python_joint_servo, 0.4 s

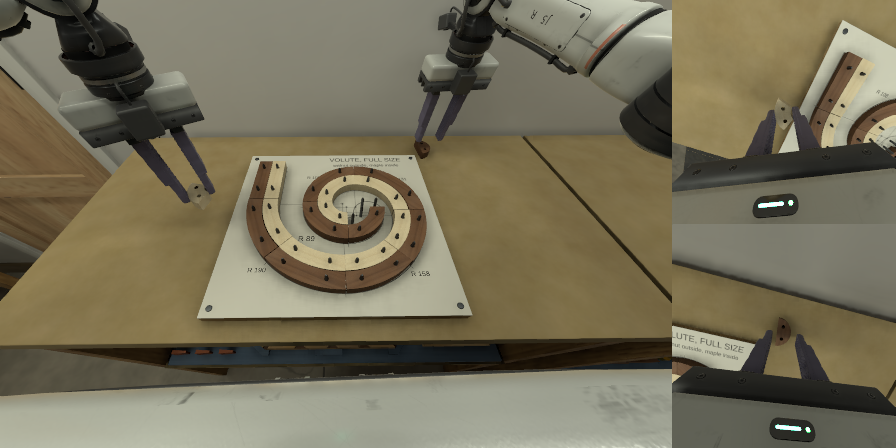R joints 99 23 -92 44 -87 91 -163, 651 -255 54, 10 1 -99, 7 -100 0, 43. L joints 114 50 -100 104 -72 95 -97, 438 234 88, 0 0 -100, 49 -87 0, 31. Torso joints 285. Base. Head -2 53. Camera 144 -3 366, 60 -2 -80, -4 -100 0
right.servo_j([1.727, 0.408, -1.611, 0.775, -1.516, 1.587, -2.847])
right.gripper.move(0.043)
left.servo_j([1.996, 0.867, -1.743, 1.819, -1.265, 1.653, -1.691])
left.gripper.move(0.031)
torso.move(0.285)
base.move(0.000, 0.000, 0.000)
head.move(-0.035, 0.924)

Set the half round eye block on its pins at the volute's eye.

right.servo_j([1.727, 0.408, -1.611, 0.776, -1.516, 1.587, -2.846])
left.servo_j([2.016, 0.583, -1.744, 1.781, -1.189, 1.568, -0.780])
left.gripper.move(0.020)
